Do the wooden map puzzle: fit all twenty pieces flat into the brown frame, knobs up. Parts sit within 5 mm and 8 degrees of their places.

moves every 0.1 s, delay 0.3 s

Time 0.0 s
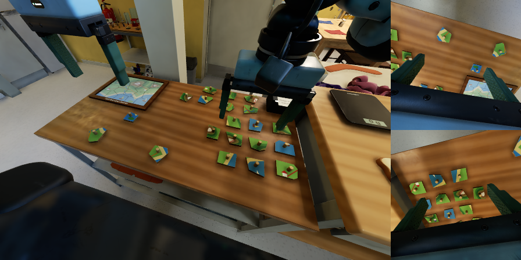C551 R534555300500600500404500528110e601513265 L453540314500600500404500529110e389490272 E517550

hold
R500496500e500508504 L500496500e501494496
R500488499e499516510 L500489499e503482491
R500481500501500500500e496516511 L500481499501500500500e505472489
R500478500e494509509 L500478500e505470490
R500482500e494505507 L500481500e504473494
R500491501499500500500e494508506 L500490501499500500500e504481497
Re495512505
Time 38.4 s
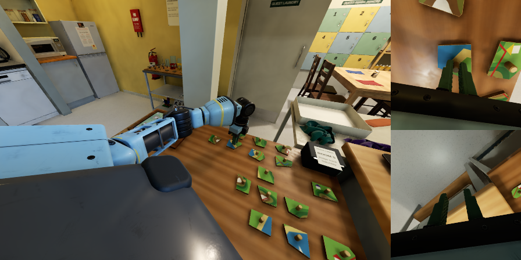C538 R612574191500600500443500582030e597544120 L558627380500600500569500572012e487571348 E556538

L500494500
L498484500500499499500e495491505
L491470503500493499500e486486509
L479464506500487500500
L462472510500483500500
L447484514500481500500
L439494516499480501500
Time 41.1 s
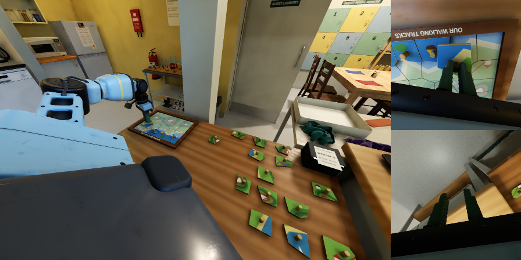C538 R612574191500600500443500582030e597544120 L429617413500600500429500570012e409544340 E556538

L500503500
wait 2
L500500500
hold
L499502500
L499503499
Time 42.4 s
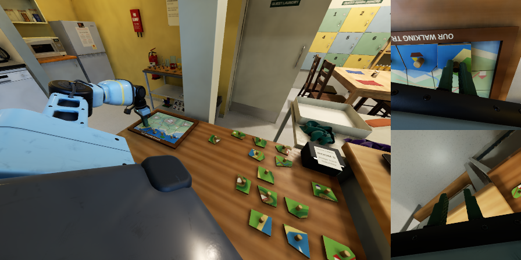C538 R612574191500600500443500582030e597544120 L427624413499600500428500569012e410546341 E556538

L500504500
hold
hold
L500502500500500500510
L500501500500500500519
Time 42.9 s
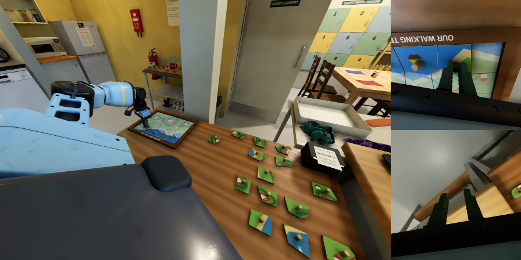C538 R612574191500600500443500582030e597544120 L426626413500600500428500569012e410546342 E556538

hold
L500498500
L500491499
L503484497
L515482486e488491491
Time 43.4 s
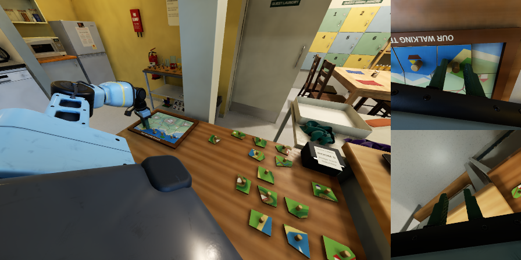C538 R612574191500600500443500582030e597544120 L427626413500600500428500569031e410546341 E556538

L530484472499500501500e486486488
L540490462e487485488
L545496456498500501500
L548499455498500501500
L548501454498500501500
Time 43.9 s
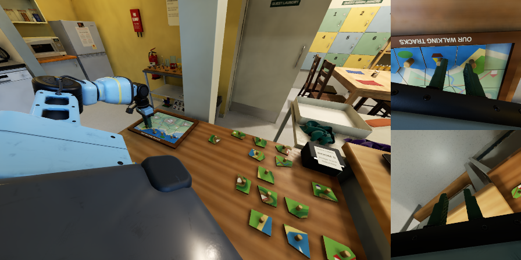C538 R611574191500600500443500582030e597544120 L438618402499600500428499569031e405540337 E556538

L548501454498500501500
L548501454
L548501454498500501500
L548500454498500501500
L548500454498500501500
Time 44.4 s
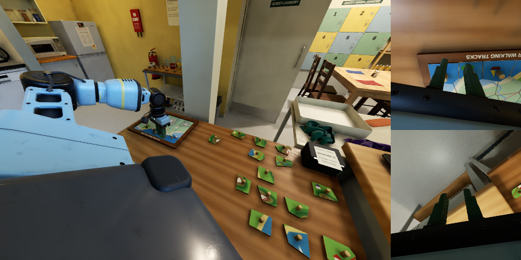C538 R611574191500600500443500582030e597544120 L464618378497600498428499569031e405539337 E556538

L549500454
L548501455498500501500
L548501455
L548500454498501501500e546536517
L548500454498500502500e553532516
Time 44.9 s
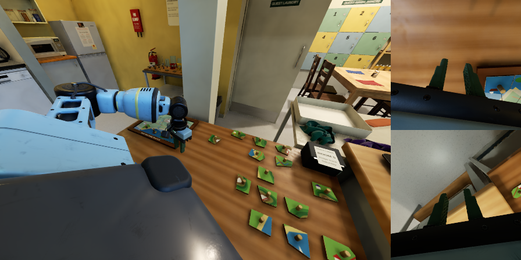C538 R611574191500600500443500582030e597544120 L490618353495600495428500569031e417551345 E556538

L548500454498500502500
L548501453
L548500454499500501500
L548500454498500502500e566522496
L548500454e567509493
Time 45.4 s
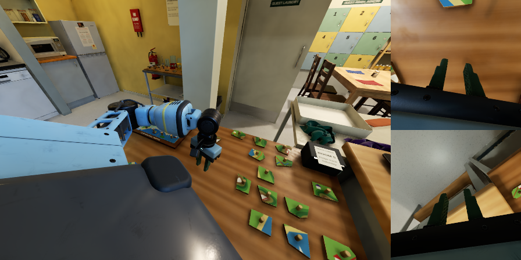C538 R611574191500600500443500582030e597543120 L516617328492599492428500570031e446569353 E556538

L548500454498500501500e566499490
L548500454e564496485
L546500456499500501500e560499479
L541501461499500501500
L534503468
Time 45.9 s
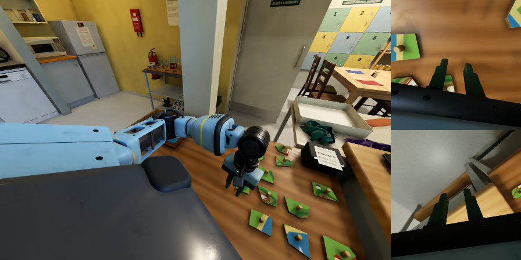C538 R611574191500600500443500582030e597543120 L542617303489599490428500570031e482574348 E556538

L522506479499500500500
L512508488
L506506495
L502502498
hold
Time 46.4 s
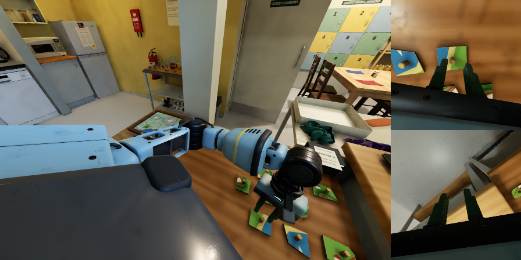C538 R611574191500600500443500582030e597544120 L558620288487598488428499570031e501576338 E556538

hold
L499506501499500500500
L498513501499500499500
L498516501
L499515501500500500469
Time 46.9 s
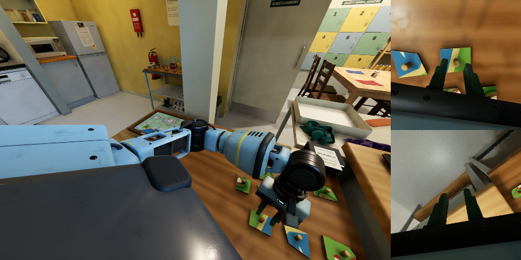C538 R611574191500600500443500582030e597544120 L558621288488598488428500570031e501577338 E556538

L500511500
L500505500
L500502500
hold
hold
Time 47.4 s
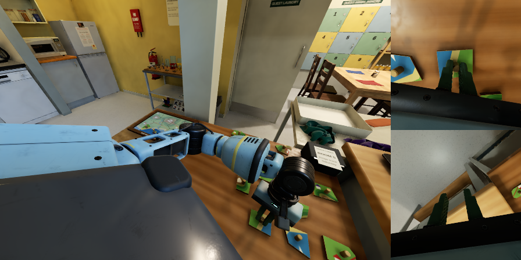C538 R611574191500600500443500582030e597544120 L558627288488598487428500570012e500580338 E556538

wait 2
L500493500
L498483501500501500500
L492469508500506500500e498480510
L483463516500510500500e490467519
L469471529500512500500e473470525
L458485538500514501500
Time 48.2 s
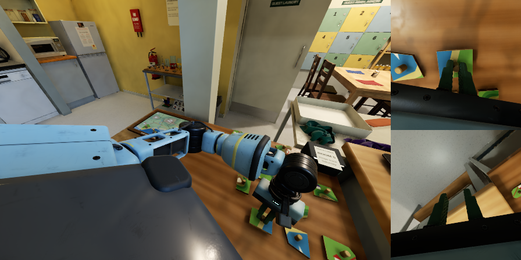C538 R611574191500600500443500582030e597544120 L556620289488599488431500572012e499576340 E556538

L453494543500515501500
L452498544500515501500
L452500544500514501500
L452500543500514500500
L452500544500515500500e438485506
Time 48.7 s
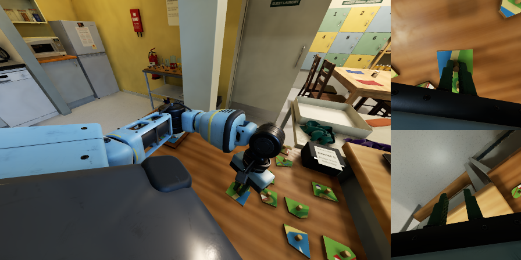C538 R611574191500600500443500582030e597544120 L534612309485599492452500588012e476567352 E556538

L453500544500515500500e440483501
L453500544500515501500e440483497
L452500543500515501500
L453499543500515500500
L453500544500515500500
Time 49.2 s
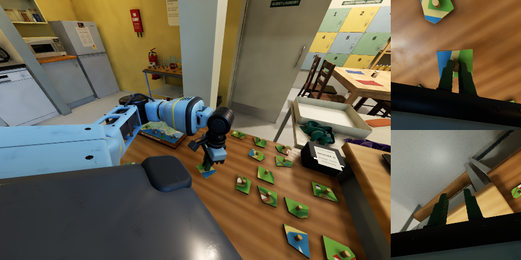C538 R611574191500600500443500582030e597544120 L509612333483599496477500597012e443559354 E556538

L453500544500515500500
L452500544500515500500
L452500544501515500500
L453499544501515500500
L453499543500515500500
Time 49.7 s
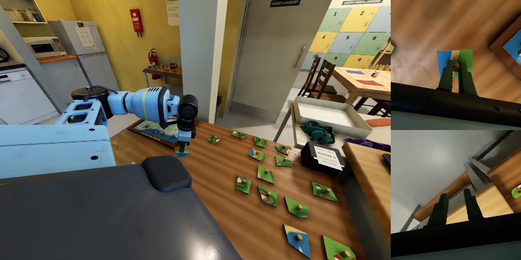C538 R611574191500600500443500582030e597544120 L483612356483599500505501600012e416550345 E556538

L453500543500515500500
L453500544501515500500
L452500544501515500500
L453500543500515500500e490498491
L453500543500515500500
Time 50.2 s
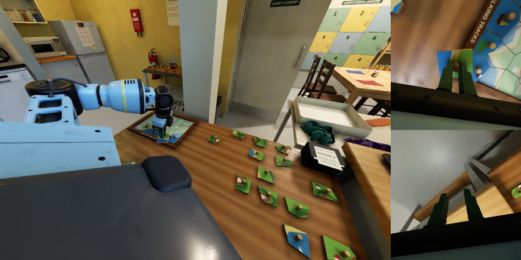C538 R611574191500600500443500582030e597544120 L457612380484599505532500595012e403542335 E556538

L454500544501515500500
L453500543501515500500
L454501543501515500500
L456504541501514500500
L465512534501512500500
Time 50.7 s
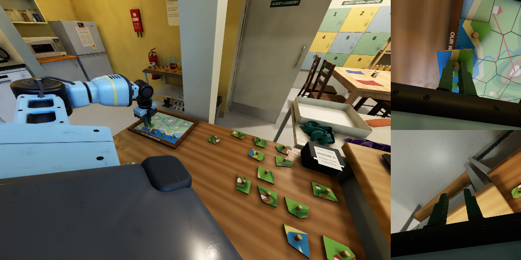C538 R612574191500600500443500582030e597544120 L431612404486599509557500582012e400542333 E556538

L476520525501508500500
L488522514500504501500
L497518506
L500510502
hold
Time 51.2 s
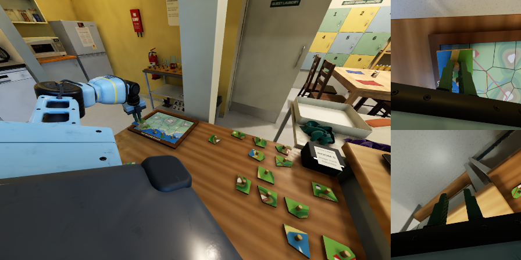C538 R612574191500600500443500582030e597544120 L414619419488599512570500571012e407546339 E556538

L501501499
hold
hold
L501501499
L501503499
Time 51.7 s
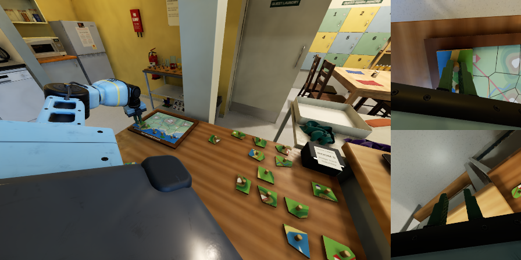C538 R612574191500600500443500582030e597544120 L414622420487598512570500571012e408547340 E556538

L501504499
L500505500
L500505500
L500506499
L500506499
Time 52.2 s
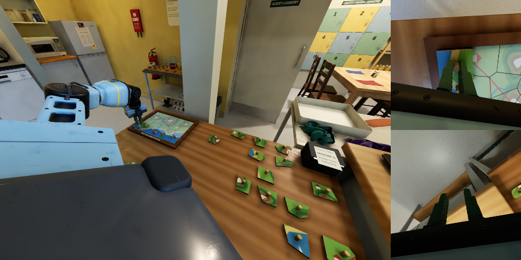C538 R612574191500600500443500582030e597544120 L414624419488598512570500571012e408547340 E556538

L500505500
L500505500
hold
hold
L500503500500500500510
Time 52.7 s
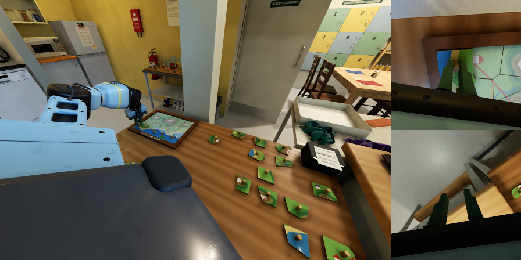C538 R612574191500600500443500582030e597544120 L414626419487598512570500571012e408548340 E556538

L500502500500500500519
hold
L500498500
L500491499
L502484497500500499500
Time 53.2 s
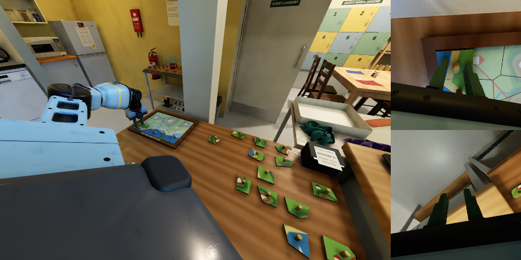C538 R612574191500600500443500582030e597544120 L414627419487598512570500571031e408548340 E556538

L514481487
L529483476499499499500e484490486
L541489466499498500500e485493487
L547496460499497499500
L549500458499497499500
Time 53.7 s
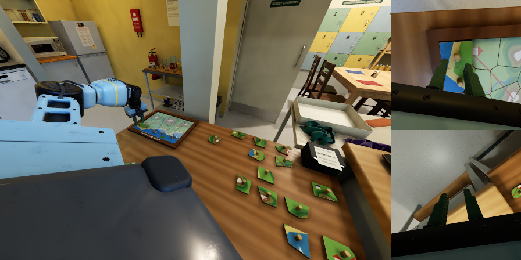C538 R612574191500600500443500582030e597544120 L420619414488599512570500572031e404544336 E556538

L549501458498497499500
L550501457498498499500
L550501457498498499500
L550501458498497499500
L550501458498497499500
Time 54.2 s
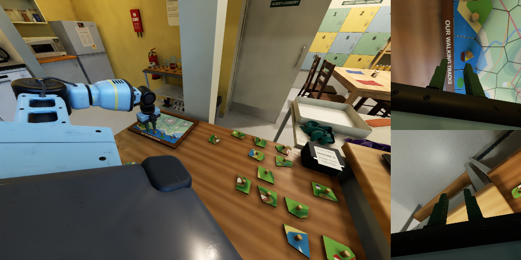C538 R612574191500600500443500582030e597544120 L446618391489599510566500575031e400541333 E556538

L550501458499498499500
L550501458499498498500
L550501458499497498500
L550500458498497499500
L550500457498497499500
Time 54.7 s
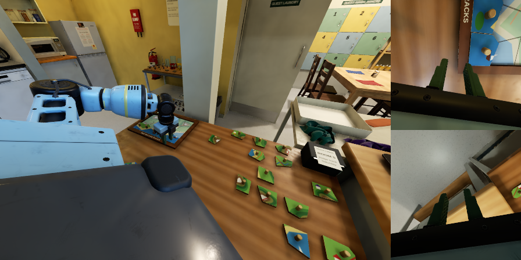C538 R612574191500600500443500582030e597544120 L473618369491599508563499578031e407545339 E556538

L550501458499497499500
L549501458499497499500e546522519
L549500458499497499500e552518517
L550500458499497499500e556518514
L550501457499497498500
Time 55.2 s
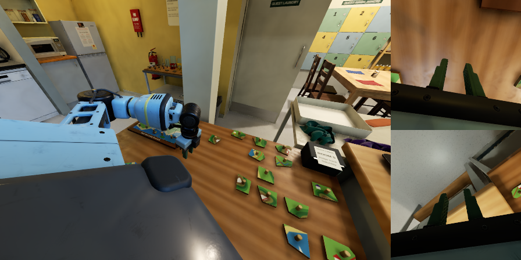C538 R611574191500600500443500582030e597544120 L500618346493600506558500581031e427557350 E556538

L550501458499497498500
L550500458499497498500
L550500458499497499500
L549500458499498499500e563510489
L549500457499498498500
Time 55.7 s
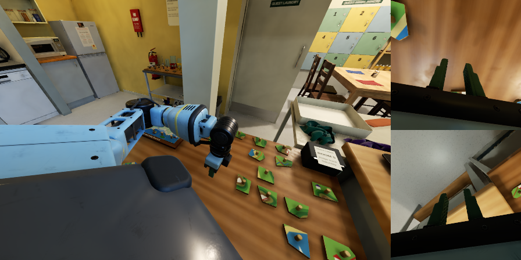C538 R611574191500600500443500582030e597544120 L527618323495600504554499584031e460567354 E556538

L549500458499497498500
L549501458499497498500
L550501458499497498500
L549500458499497498500
L547500459499497498500e546498465
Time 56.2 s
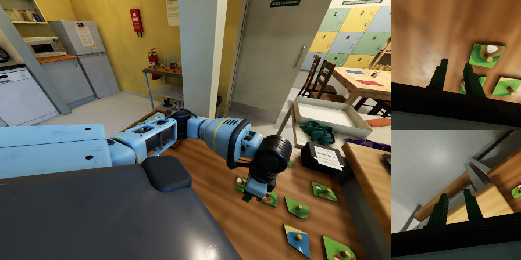C538 R611574191500600500443500582030e597544120 L554618300497600502549500587031e494572344 E556538

L542501464499498498500e539496467
L535503471500498498500
L524506481
L514507489
L506506496499500499500
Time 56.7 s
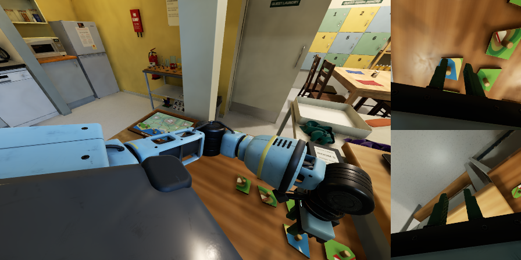C538 R611574191500600500443500582030e597544120 L578619280499600501545500590031e517572326 E556538

hold
hold
hold
L498505500
L496509499
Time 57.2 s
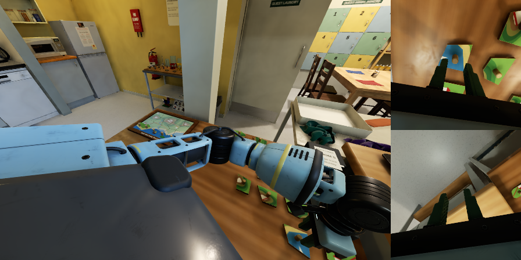C538 R611574191500600500443500582030e597544120 L582621277500600500544500590031e520573323 E556538

L496514500
L498515500500500500469
L500511500
L500505500
hold
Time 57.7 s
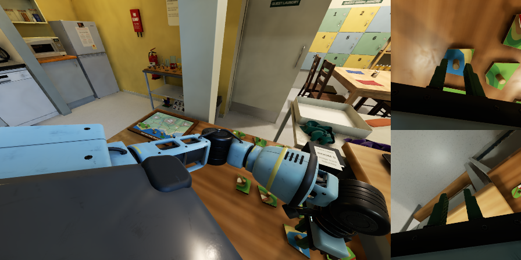C538 R611574191500600500443500582030e597544120 L580626276500600500544500590030e518576323 E556538

hold
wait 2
L500493500
L499483502
L493471508
L485465517
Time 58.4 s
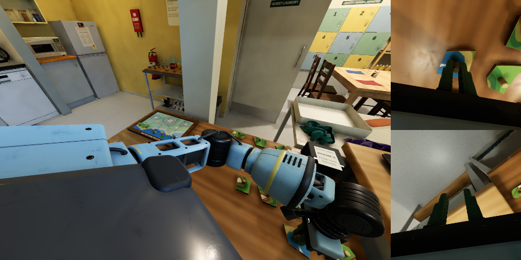C538 R611574191500600500443500582030e597544120 L580626276500600500544500590011e518576323 E556538

L475472530e477486529
L466485542e465491536
L461494548e455497538
L459498549e451499534
L460500548e448497530
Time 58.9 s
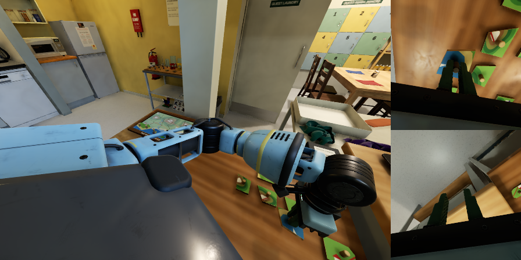C538 R612574191500600500443500582030e597544120 L570613289501600500544500590011e509570335 E556538

L460500548
L460501548
L460500548
L460500548
L460500548
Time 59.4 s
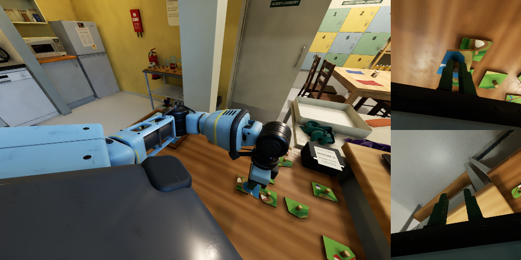C538 R612574191500600500443500582030e597544120 L548613315501600500544500590011e480569351 E556538

L460500548
L460499548
L460500548e451485498
L460500548e455482496
L460500548
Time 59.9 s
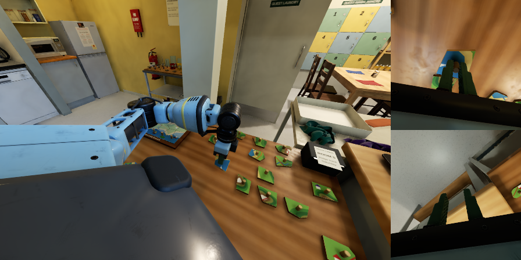C538 R612574191500600500443500582030e597544120 L526613341500600500544500590011e450564354 E556538

L460500548
L460499549
L459500548500500500500
L460500548
L460500548
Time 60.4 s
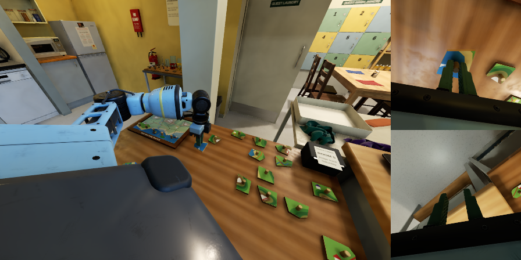C538 R611574191500600500443500582030e597544120 L504612368500600500544500590011e429556351 E556538

L461501547
L463504545
L470512536
L479520525
L489521513501500500500
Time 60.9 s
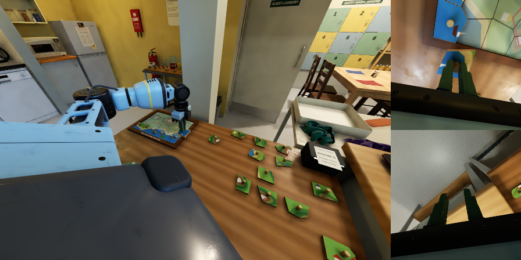C538 R611574191500600500443500582030e597544120 L483613393500600500544500590011e421553347 E556538

L496517505
L500510501
hold
hold
hold
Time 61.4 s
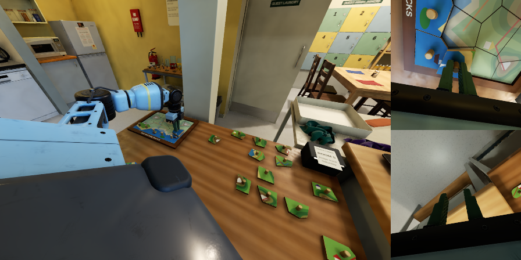C538 R611574191500600500443500582030e597544120 L477622400500600500544500590011e421554348 E556538

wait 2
L500500501
L501501502
L501503502
L501505500
L500506499
L500505498
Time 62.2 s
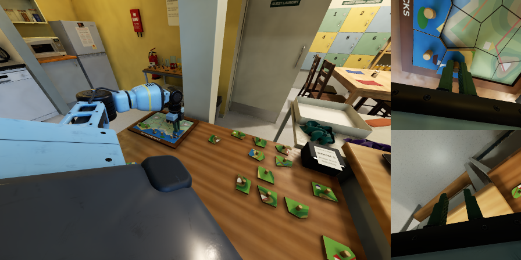C538 R611574191500600500443500582030e597544120 L477623401500600500544500590011e422555348 E556538

L500505498
L500506499
hold
hold
L500501500500500500510
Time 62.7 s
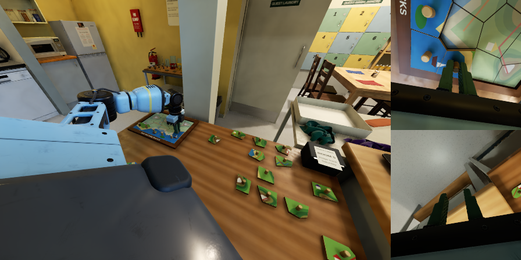C538 R611574191500600500443500582030e597544120 L477626400500600500544500590012e422555348 E556538

L500500500500500500519
hold
hold
hold
L500498500
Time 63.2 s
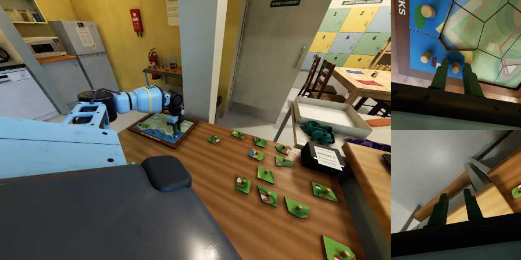C538 R611574191500600500443500582030e597544120 L477626400500600500544500590030e422555348 E556538

L500492500
L500485497499499500500
L503481480500495502500
L507483461502490505500
L509489445503484507500
L510496437502480508500
